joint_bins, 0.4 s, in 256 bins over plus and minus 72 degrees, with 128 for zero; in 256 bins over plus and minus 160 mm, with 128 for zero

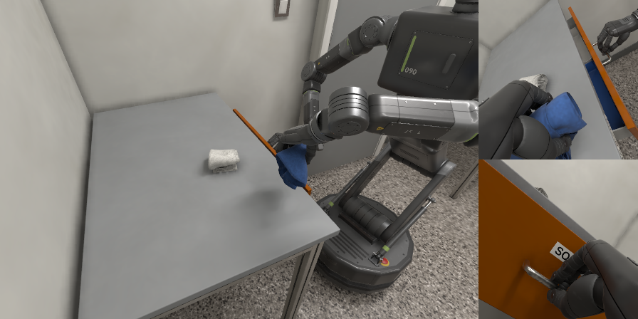R joints 4 51 -61 96 -77 -64 129, 409 -306 70, 76 -11 -64, 64 -8 77, 0, tips 15 39 124, 21 52 126, 4 52 125, -13 55 122, -28 52 110. L joints 86 13 -82 56 110 -66 -52, 574 -16 303, 0 0 -100, -3 100 0, 16, tips 15 -32 124, 21 -63 125, 4 -63 125, -12 -58 122, -27 -60 110. Torso joints 285. Base. Camera 973 323 707, -42 -66 -62, -84 54 0

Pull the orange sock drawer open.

114 132 119 138 118 109 129 0 128 128 128 128 128 128 128 128 128 128 128 128 128 128 128 128 128 128 128 128 128 128 39 128 128 128 128 128 128 128 128 128 128 128 128 128 128 128 128 128 128 128
